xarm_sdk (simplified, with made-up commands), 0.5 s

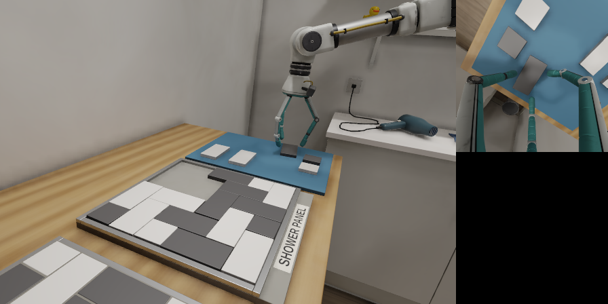R 465 -589 45, 0 0 -100, 100 8 0, 76, tips 0 -44 200, 39 23 200, -39 22 200. Base. Camera 373 253 303, 30 -88 -36, -93 -35 8
arm.set_servo_cartesian([465.0, -588.8, 45.5, 180.0, 0.2, 94.4])
arm.set_gripper_position(370)
arm.move_thumb(0.0, -44.3, 199.7)
arm.move_index(38.6, 22.5, 199.8)
arm.move_middle(-38.5, 22.0, 199.7)
base.move(0.0, 0.0, 0.0)

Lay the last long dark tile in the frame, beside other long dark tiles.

arm.set_servo_cartesian([465.8, -587.1, 30.4, 180.0, 0.2, 95.0])
arm.move_thumb(0.0, -44.5, 199.7)
arm.move_index(38.6, 22.4, 199.9)
arm.move_middle(-38.5, 21.9, 199.7)
